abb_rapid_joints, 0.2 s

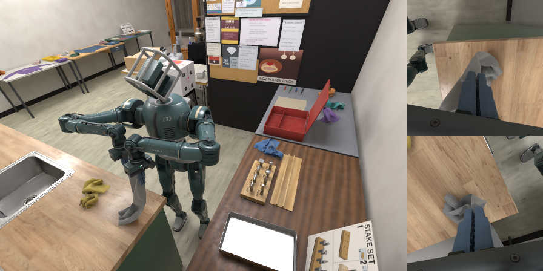R joints 104 38 -89 132 97 -92 28, 326 -109 290, 13 -2 -99, -90 42 -13, 2. L joints 104 27 -87 110 97 -91 -29, 407 51 318, 13 -3 -99, 91 -38 14, 2. Torso joints 505. Base. Camera 844 551 1005, -74 -30 -61, -33 94 -7
T_ROB_R: MoveAbsJ [104.2,38.2,-89.2,131.8,97.3,-91.5,28.2], vmax, fine, tool0;
T_ROB_R: g_MoveTo 2.2;
T_ROB_L: MoveAbsJ [103.6,27.0,-87.3,109.9,97.0,-91.4,-29.2], vmax, fine, tool0;
T_ROB_L: g_MoveTo 1.9;
Set_torso [504.6];
Set_base [0.0,0.0,0.0];

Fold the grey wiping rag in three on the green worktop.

T_ROB_R: MoveAbsJ [108.8,38.7,-86.3,130.7,102.6,-94.3,24.5], vmax, fine, tool0;
T_ROB_R: g_MoveTo 4.2;
T_ROB_L: MoveAbsJ [107.3,27.7,-85.0,110.8,100.5,-93.8,-25.9], vmax, fine, tool0;
T_ROB_L: g_MoveTo 0.0;
Set_torso [503.6];
